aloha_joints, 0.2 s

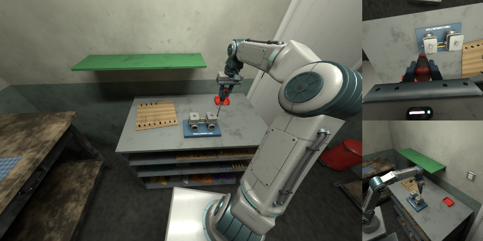R joints 31 25 45 81 -18 78 6, 589 3 297, 5 1 -100, -15 99 0, 31. Torso joints 509. Camera 3 161 672, 69 9 -72, 13 -99 0
[0.545, 0.442, 0.791, 1.421, -0.321, 1.353, 0.101, 0.28, 0.509]

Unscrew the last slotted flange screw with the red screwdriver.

[0.446, 0.417, 0.663, 1.414, -0.288, 1.351, 0.573, 0.21, 0.509]
